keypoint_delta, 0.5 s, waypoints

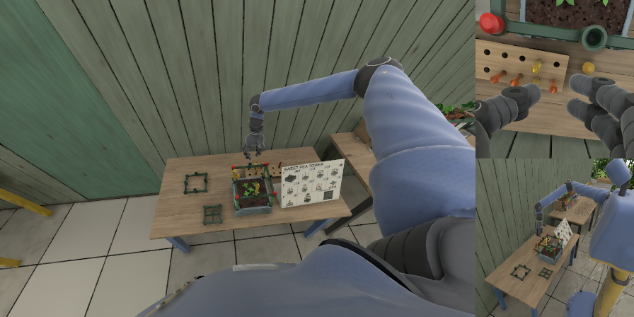R 98 763 684, 0 100 -1, -98 0 -18, 28, tips 0 -26 176, 15 25 178, -15 25 178. Base. Camera 1037, 0 76 65, 100 0 0

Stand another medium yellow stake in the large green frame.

R534622559498499491505500513t500500500i500499500m500500500 B500500500
